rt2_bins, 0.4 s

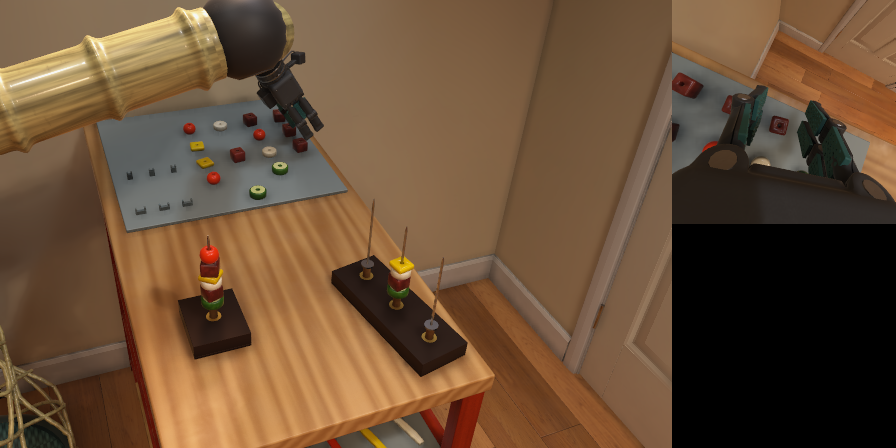R 857 203 76, 51 5 -86, 11 -99 1, 52. Base. Camera 305 -1060 803, 37 72 -59, 91 -42 5

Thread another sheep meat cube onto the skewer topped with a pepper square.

0 128 127 125 128 128 128 137 128 128 128
